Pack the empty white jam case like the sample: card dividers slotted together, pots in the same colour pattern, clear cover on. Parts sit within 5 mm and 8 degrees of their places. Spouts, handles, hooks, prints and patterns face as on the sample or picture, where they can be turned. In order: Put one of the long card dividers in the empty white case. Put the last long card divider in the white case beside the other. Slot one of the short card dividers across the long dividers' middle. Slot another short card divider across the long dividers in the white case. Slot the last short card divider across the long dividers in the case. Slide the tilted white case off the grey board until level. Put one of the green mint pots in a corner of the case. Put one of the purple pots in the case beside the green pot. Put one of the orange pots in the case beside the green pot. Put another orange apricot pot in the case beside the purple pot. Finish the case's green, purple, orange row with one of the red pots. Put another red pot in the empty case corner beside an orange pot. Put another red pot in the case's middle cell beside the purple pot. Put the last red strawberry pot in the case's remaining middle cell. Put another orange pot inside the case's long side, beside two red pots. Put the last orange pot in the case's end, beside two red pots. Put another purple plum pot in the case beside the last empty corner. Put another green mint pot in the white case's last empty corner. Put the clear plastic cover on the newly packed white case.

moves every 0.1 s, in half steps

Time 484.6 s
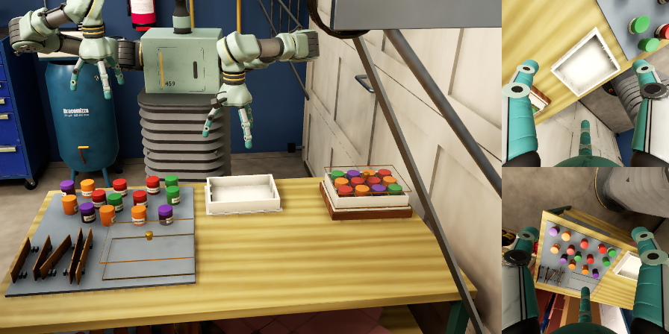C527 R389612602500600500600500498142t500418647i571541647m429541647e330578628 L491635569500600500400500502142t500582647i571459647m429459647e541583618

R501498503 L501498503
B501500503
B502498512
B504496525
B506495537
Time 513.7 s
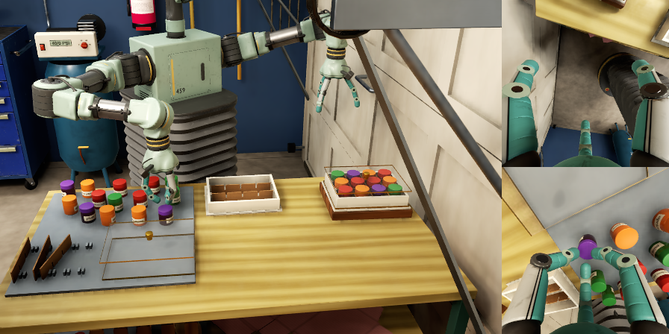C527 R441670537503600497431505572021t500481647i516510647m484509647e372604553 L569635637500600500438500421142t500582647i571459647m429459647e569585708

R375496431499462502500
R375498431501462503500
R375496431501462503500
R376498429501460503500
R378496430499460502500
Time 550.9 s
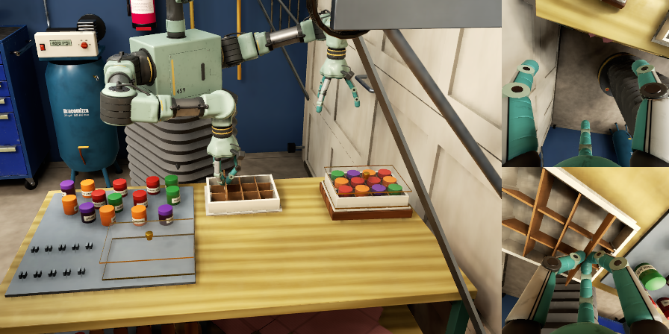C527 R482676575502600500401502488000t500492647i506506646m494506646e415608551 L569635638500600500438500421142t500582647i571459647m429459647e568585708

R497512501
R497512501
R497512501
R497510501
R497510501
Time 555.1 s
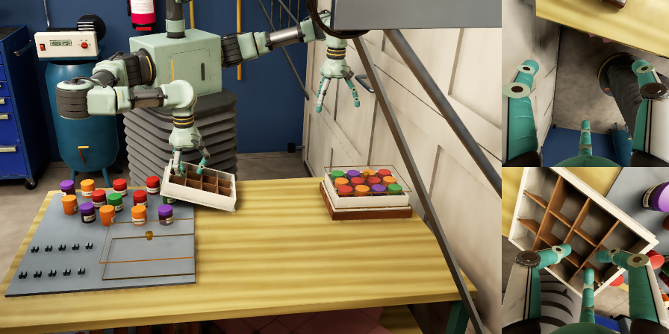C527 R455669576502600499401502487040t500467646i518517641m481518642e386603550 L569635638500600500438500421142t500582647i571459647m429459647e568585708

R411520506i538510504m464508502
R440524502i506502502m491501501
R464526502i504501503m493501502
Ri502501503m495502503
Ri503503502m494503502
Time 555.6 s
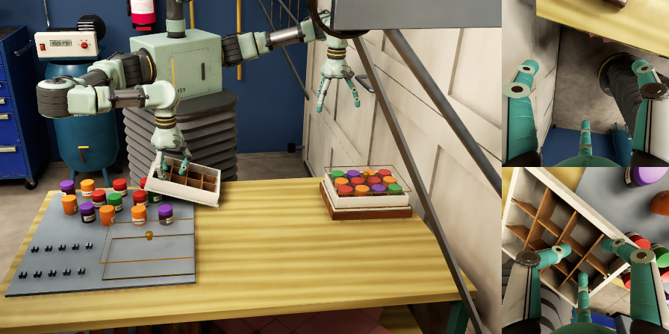C527 R441670576500600499401500486057t500467646i534515647m464516647e375604552 L570635638500600500438500421142t500582647i571459647m429459647e569586707

Ri503504502m495503501
Rt500501501i503504502m496503501
Ri502505502m497503501
Ri502505501m498504501
Ri502505501m498504501 B499501500
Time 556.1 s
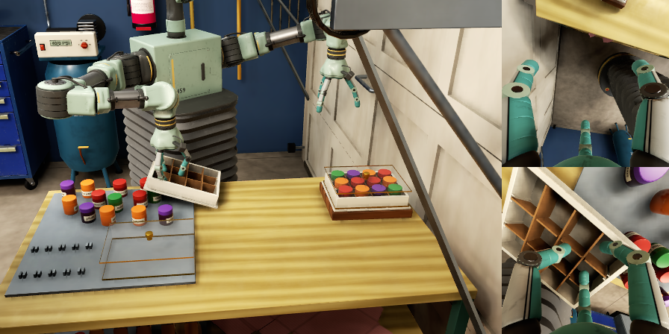C527 R441670576500600500401500486053t500467647i531515648m468517648e375605552 L570635638500600500438500421142t500582647i571459647m429459647e569586707

Rt500502500m498503501 B497503500
Ri501506500m498502500 B495504500
Rm498501500 B493505500
Ri500504500m497500500 B493506500
Ri500502500 B493507500
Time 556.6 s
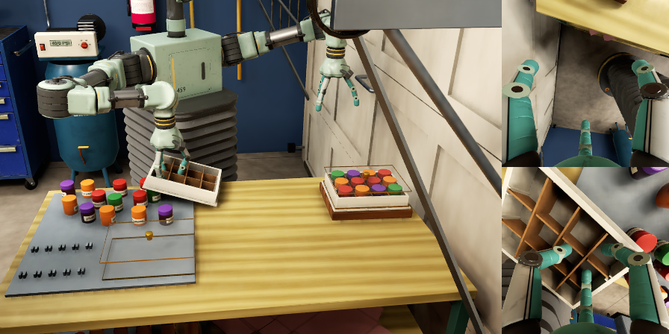C527 R440671580500600499401500486050t500468647i529520648m473518647e374605556 L569635641500600500438500421142t500582647i571459647m429459647e569586711

Rt500499500i502500500m495500500 B493506501
B493506501
Ri503499500m494500500 B494505500
Ri503499499 B495504500
Ri504498499m493500500
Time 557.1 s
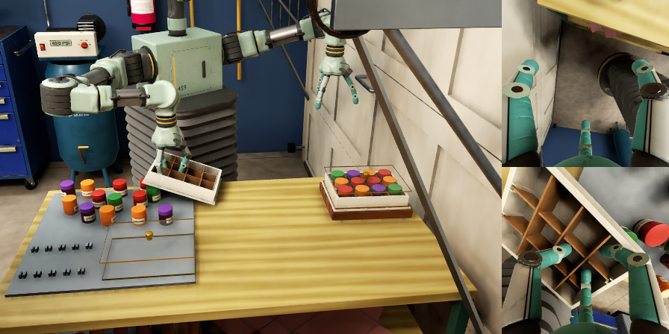C527 R440672585500600500401500486048t500467647i526519647m473517647e374605560 L569635646500600500438500421142t500582647i571459647m429459647e569585715

Ri505498500 B499501500
Ri506498501
Rm493501501
Ri507499501m492501501
hold
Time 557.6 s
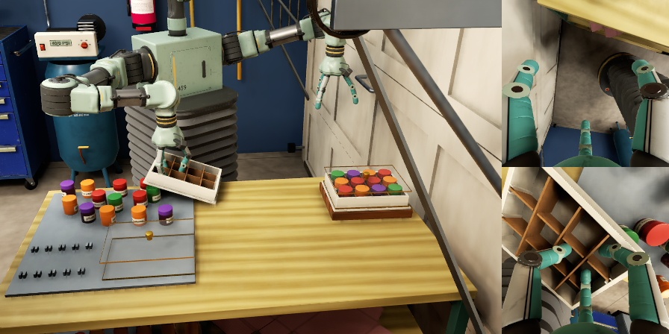C527 R440672585500600500401500486047t500467647i526516646m473516646e374605561 L569635646500600500438500421142t500582647i571459647m429459647e569586716

hold
Ri508500501m491501501
hold
Ri509500501
hold
Ri509500502m490501502
Ri510500502
hold
R499498502500500500500i510500501m490501501
R498498499
R501498496i510500501m489501501
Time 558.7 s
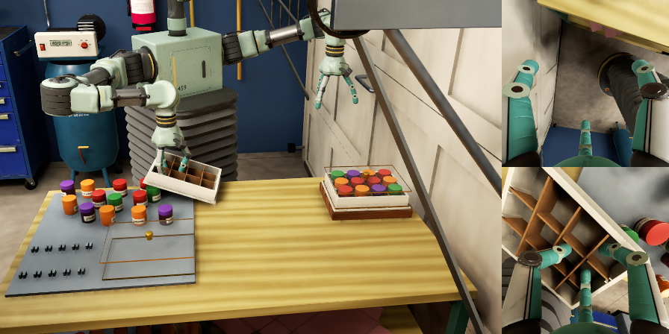C527 R440672585500600500401500486048t500467647i527516647m473516647e374605561 L569635646500600500438500421142t500582647i571459647m429459647e569586716

R500498493i510500501
R500498493
R500498493i511501500
R500498493m489501500
R500498493
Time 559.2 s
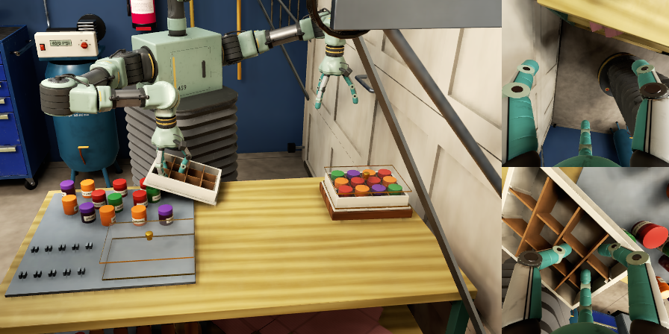C527 R440672583500600500401500486048t500467647i527515646m472516647e374605561 L569635646500600500438500421142t500582647i571459647m429459647e569585716

R500498493i512502501
R500498493i512503501
R500498493
Ri513504502
hold
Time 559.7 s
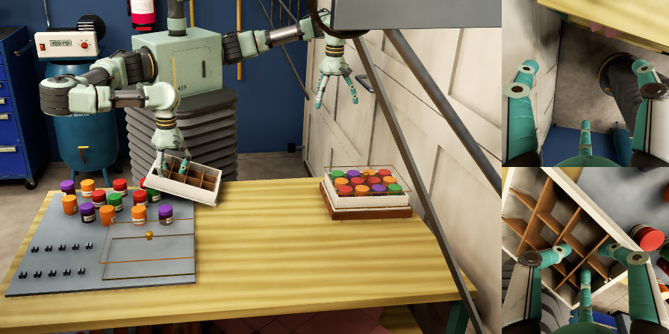C527 R440672581500600500401500486048t500467647i527516646m472516647e373605561 L569635646500600500438500421142t500582647i571459647m429459647e569585716

hold
Ri513503501m488501501
R497496501
R499494502
R499492502i514503501
R502490501
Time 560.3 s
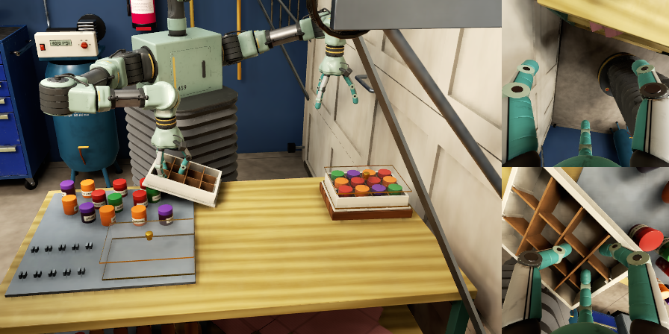C527 R440672581500600500401500486049t500467647i528516647m472516647e373605561 L569635646500600500438500421142t500582647i571459647m429459647e569586716

R502486501m488500501
R503484502m488500501
R503484502
R504482501i504502500m496500500
R504478501i500501500m499500500
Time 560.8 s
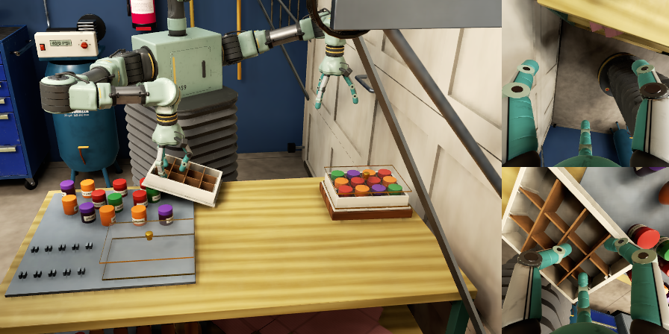C527 R441669581500600500401500486062t500467647i539518648m462516648e374604561 L569635646500600500438500421142t500582647i571459647m429459647e569586716

R506476502i494499500m505500500
R505478503i490498499m509500499
R503482502i491498499m509500499
R502488501
hold
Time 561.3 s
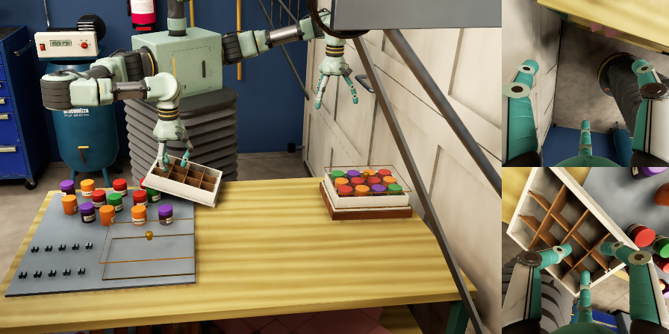C527 R442665581500600500401500486051t500467647i530517647m470517647e375602561 L569635646500600500438500421142t500582647i571459647m429459647e569585716

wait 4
R501498503
hold
hold
hold
R487494508498504506500t500506500i496498500m504498500
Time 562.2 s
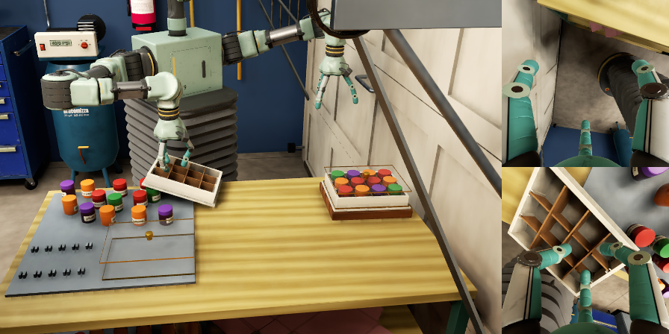C527 R443665581500600500401500486050t500467647i529517647m471517647e376602561 L569635646500600500438500421142t500582647i571459647m429459647e569586716

R474492513499510512500i490494500m510494500
R463490518498516520500t500506500
R458490522496520527500t500506500i495497500m505497500
R455488523496522531500t500504499i498499499m502499499
R457488524494522530500t500508497i492496497m507496497
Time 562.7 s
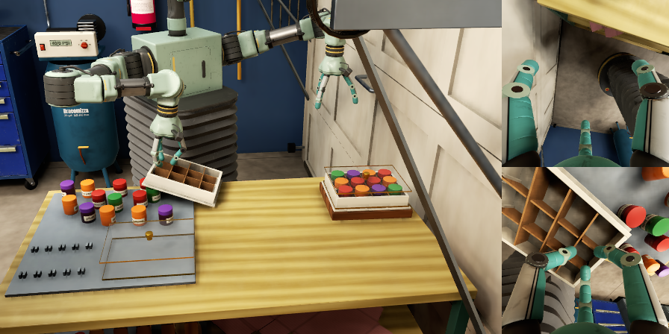C527 R435663585486599499401486497031t500476647i520512647m480512647e378599560 L569635646500600500438500421142t500582647i571459647m429459647e569586716

R461488522495520525500t500502500i499499500m501499500
R466492518495516521500m500500501
R478494511497510515500t500498501
R488496506
hold
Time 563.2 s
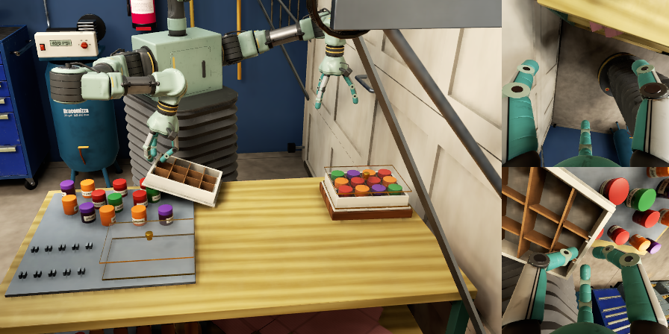C527 R429662588472596499404472508027t500478647i519510646m482510647e382597560 L569635646500600500438500421142t500582647i571459647m429459647e569585716

hold
R494502501
R492508502501500503500
R489516502
R489520502
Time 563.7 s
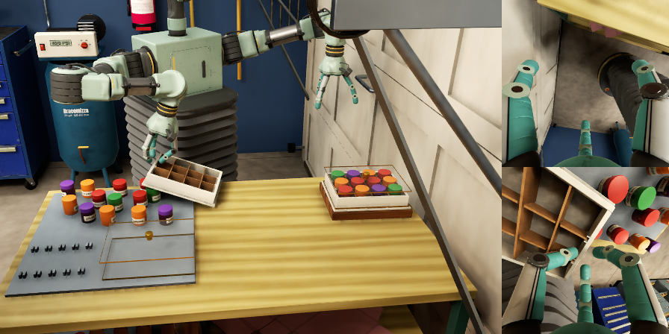C527 R428663588470595499405470508027t500478646i519511647m481511647e382598560 L569635646500600500438500421142t500582647i571459647m429459647e569585716

R492520502
R492520502
R493518500
R493514500
R494508501
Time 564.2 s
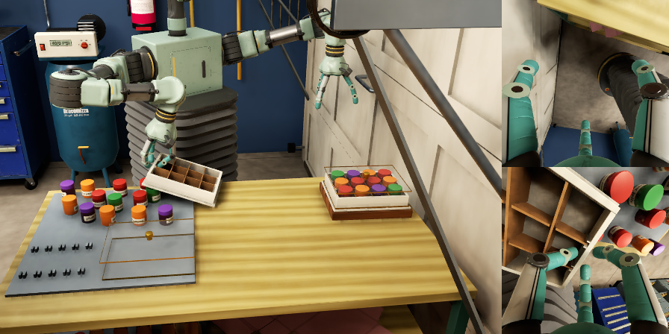C527 R427668588470595499405470508027t500478646i519511647m481511647e381600560 L569635646500600500438500421142t500582647i571459647m429459647e569586716

hold
hold
Rt500504500i496498500m504498500
Rt500505500
Ri495498500m505497500
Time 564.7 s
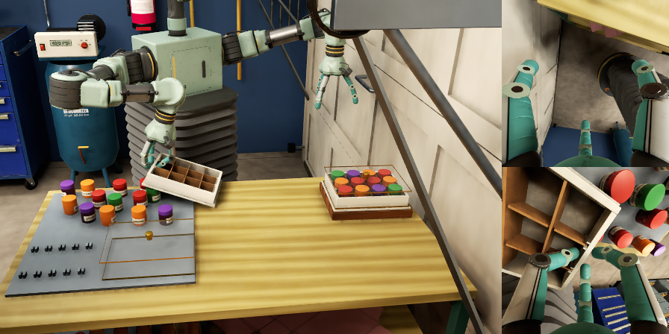C527 R426668588470595499405470508022t500481646i517509647m484509647e381601560 L569635646500600500438500421142t500582647i571459647m429459647e569586716

Rt500505500i495498500m505497500
R499498502t500499500i496498500m505497500
Rt500499500i496497500m505497500
Ri495497500m505497500
Rm505497500
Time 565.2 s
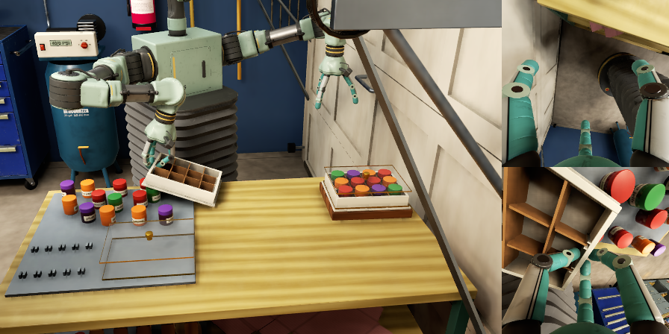C527 R426668588470595499405470508011t500482647i511506647m491505647e381601560 L569635646500600500438500421142t500582647i571459647m429459647e569586716

Ri495497500m505497500
Ri495497500m505497500
Rt500501499i498499499m502499498
Rt500511495i488493491m513492490
Rt500520490i477487481m524487480
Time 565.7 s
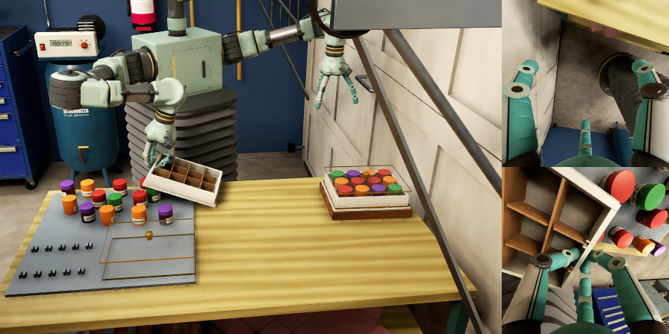C527 R426668588470595499405470508004t500483646i506503646m494503647e381601560 L569635646500600500438500421142t500582647i571459647m429459647e569586716

Rt500525485i471484474m530483473
Rt500524486
Ri472485476
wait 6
R502494501499500502500
R503492502
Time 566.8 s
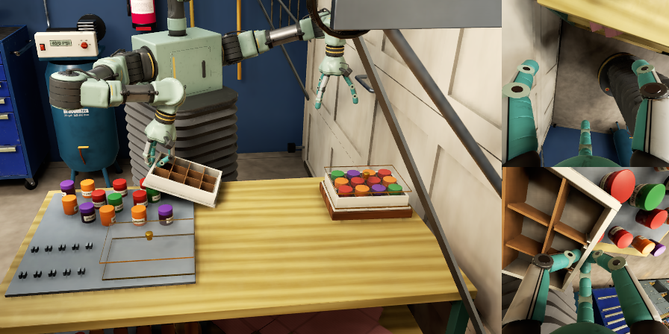C527 R426668588470595499405470508001t500485645i505502645m495502646e381601560 L569635646500600500438500421142t500582647i571459647m429459647e569586716

R504488501499500504500
R507486500501500506500
R508486498501500506500
R513490499501498506500
R517492497
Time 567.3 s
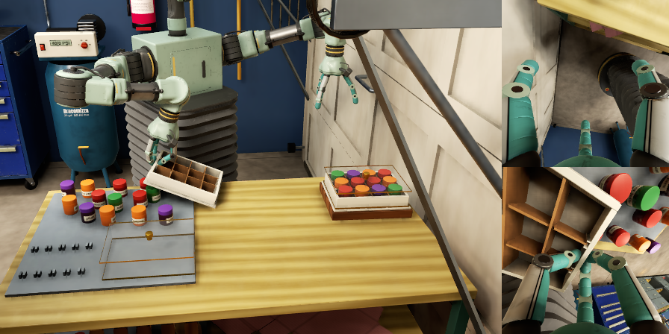C527 R428666587466594499406466507001t500485645i505502645m495503646e385599559 L569635646500600500438500421142t500582647i571459647m429459647e569586716

R522494493499498502500
R527496489498496499500
R533498487
R536500486499496497500
R539500486499496497500
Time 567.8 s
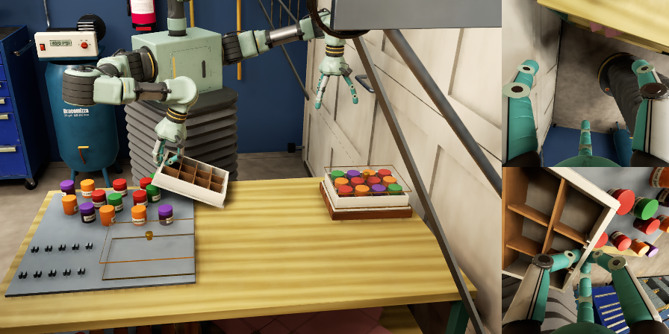C527 R434666585466594498406466505001t500485645i505502645m496503646e391598559 L569635646500600500438500421142t500582647i571459647m429459647e569585716

R540500484499494497500
R540500484
R536500486498496499500
R528500490
R518498495
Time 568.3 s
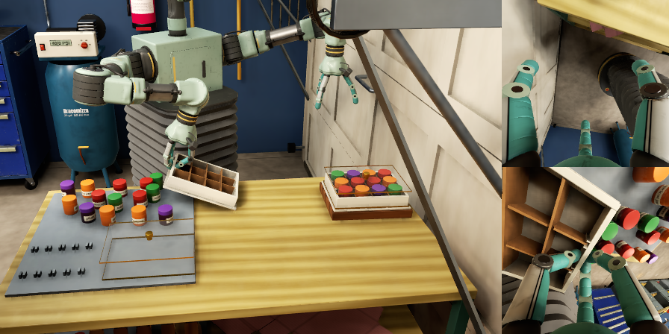C527 R442667582467594497406467503001t500485645i505502645m496503646e398597559 L569635646500600500438500421142t500582647i571459647m429459647e569585716

R508498498501498498500
hold
hold
hold
R506498499
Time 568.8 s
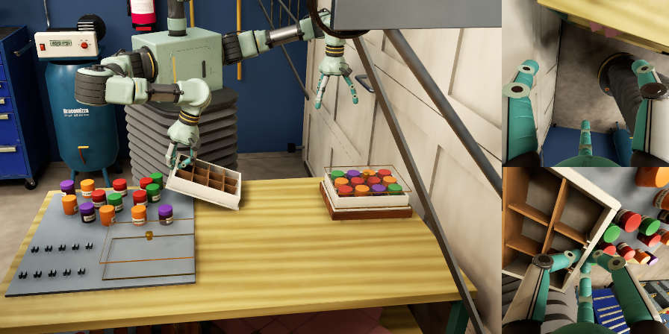C527 R444667581467594497406467502001t500485645i505502645m495503646e398597559 L569635646500600500438500421142t500582647i571459647m429459647e569585716

R511500498499498497500
R522504496
R529508493499496494500
R537512492500496490500
R543516491499494487500
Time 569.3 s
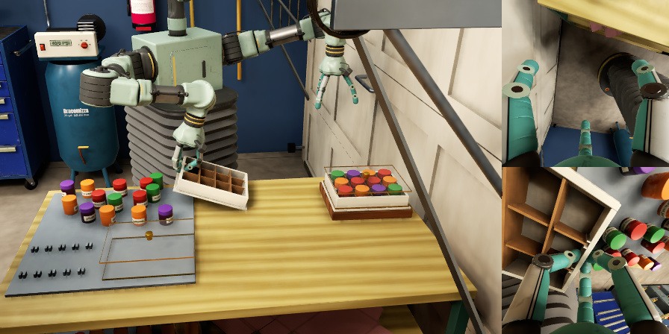C527 R449668580470595496405470500001t500485645i505502645m496503646e401598559 L569635646500600500439500421142t500582647i571459647m429459647e569585716

R547520489500494486500
R550522488500492486500
R551524486501492484500
R548526487501492484500
R545526487500494483500
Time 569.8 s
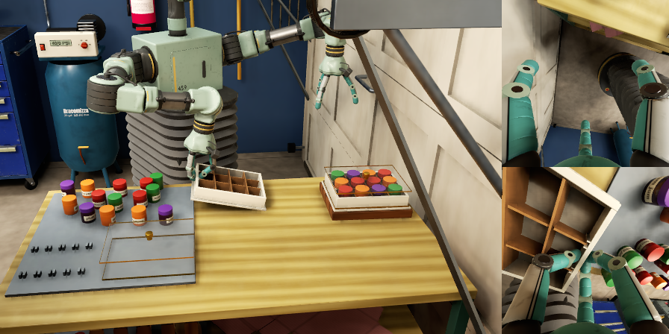C527 R461674577481598496402481494001t500485645i505502645m496503646e405603559 L569635646500600500438500421142t500582647i571459647m429459647e569585716

R540526488501494484500
R533524491501496484500
R527524492501496484500
R522522493501498484500
R515522496500498486500
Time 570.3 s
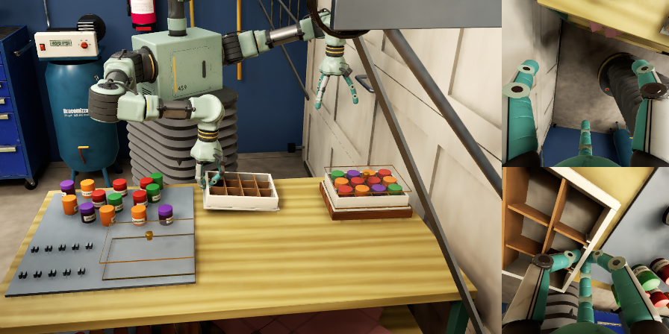C527 R468680575492600496401492491001t500485645i505502645m496503646e406608558 L569635646500600500438500421142t500582647i571459647m429459647e569585716

R507520497501498488500
R500518500501498488500
R498512499
R496510499501500491500
R496508499
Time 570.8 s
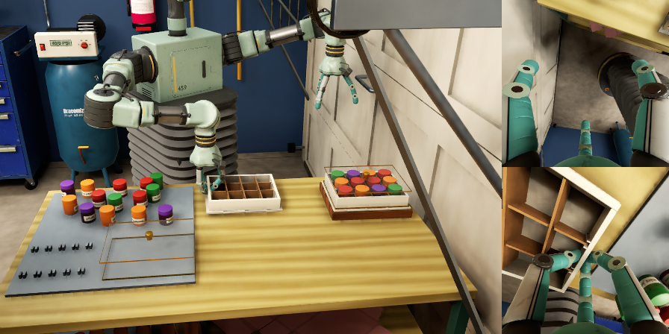C527 R469684574499600497400499490001t500485645i505502645m496503646e402612558 L569635646500600500438500421142t500582647i571459647m429459647e569585716

R494506501501500496500
hold
hold
R499498502
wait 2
R499500502
R499502502t500517491i478488483m523487482
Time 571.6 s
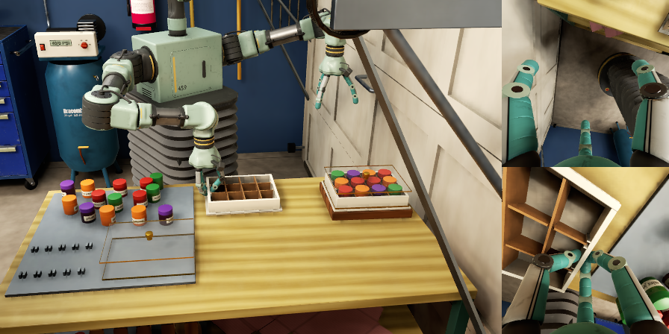C527 R468685574501600497400500490001t500485645i505502645m496503646e401613558 L569635646500600500438500421142t500582647i571459647m429459647e569585716

Rt500506497i492496495m508495495
Rt500499500i501500500m499500500
Rt500498500i502501500m498501500
Rt500497500i502501500m498501500
Rt500497500i503501500m497501500
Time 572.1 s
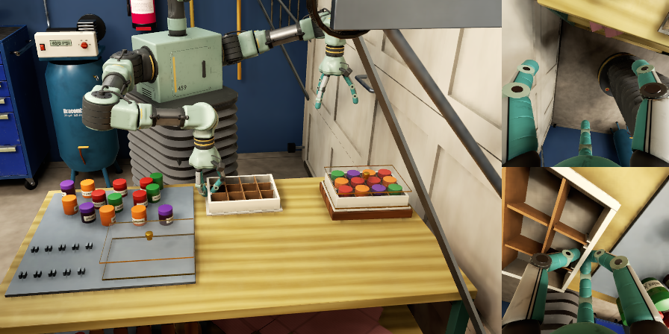C527 R468685574501600497400500490007t500482646i508504646m493504646e401614558 L569635646500600500438500421142t500582647i571459647m429459647e569585716

Rt500492500i510506500m488507500
Rt500494501m488507500
Rt500498500m491505500
Rt500503501i504503501
Rt500503500
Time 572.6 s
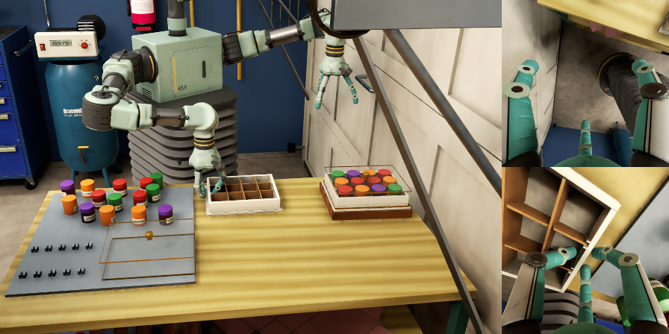C527 R468685574501600497400500490027t500477646i518510646m482511646e401614558 L569635646500600500438500421142t500582647i571459647m429459647e569585716

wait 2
R497498501
R494496501
R494494501
R494490501
R497482501
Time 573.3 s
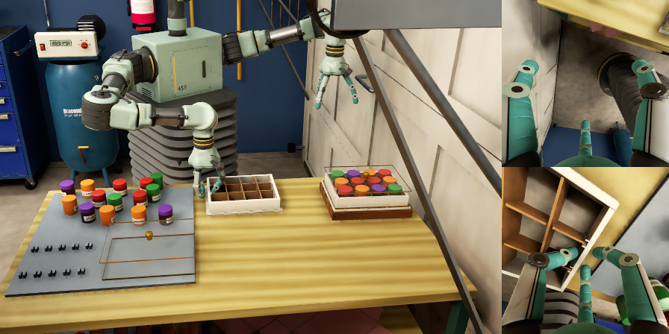C527 R468685574501600497400500490027t500478646i518511647m481511646e401613558 L569635646500600500438500421142t500582647i571459647m429459647e569585716

R497472501
R497460501
R497450501
R499446502
R499448502
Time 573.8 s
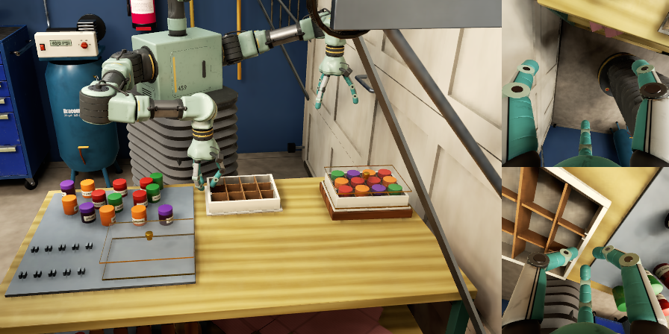C527 R468677574501600497400500490027t500478646i518511647m481511646e400609558 L569635646500600500438500421142t500582647i571459647m429459647e569585716

R499464502
hold
hold
hold
R515498503503494499500
